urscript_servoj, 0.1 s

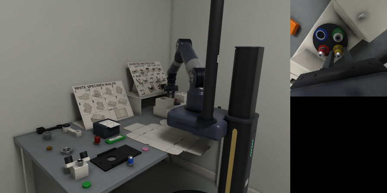R joints 39 66 57 0 57 170, 514 -371 866, 0 0 -100, 49 87 0, 31. Torso joints 571. Base. Camera -442 996 1265, 66 -72 -22, -74 -68 2
servoj([0.6853, 1.1580, 0.9940, -0.0005, 0.9899, 2.9733])
rq_move(182)
set_torso([0.571])
set_base([0.000, 0.000, 0.0000])

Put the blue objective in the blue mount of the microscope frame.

servoj([0.6861, 1.1320, 0.9981, -0.0007, 1.0113, 2.9731])
rq_move(166)
set_base([0.000, 0.000, -0.0001])
